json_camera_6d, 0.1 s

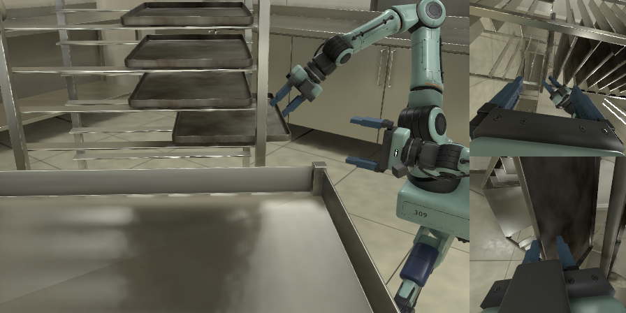R 129 -142 1320, -69 67 25, -72 -63 -30, 36. L 294 -39 1125, -85 -21 48, 2 -92 -38, 94. Camera 1297, 0 -92 -39
{"right": {"position": [0.129, -0.142, 1.320], "rotation": [0.043, 0.390, -0.920, -0.718, -0.628, -0.300], "gripper": 0.036}, "left": {"position": [0.294, -0.039, 1.125], "rotation": [-0.527, 0.319, -0.788, 0.016, -0.923, -0.384], "gripper": 0.094}}

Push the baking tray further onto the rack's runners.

{"right": {"position": [0.094, -0.142, 1.318], "rotation": [0.043, 0.396, -0.917, -0.615, -0.714, -0.336], "gripper": 0.036}, "left": {"position": [0.293, -0.039, 1.125], "rotation": [-0.527, 0.319, -0.788, 0.016, -0.923, -0.384], "gripper": 0.094}}
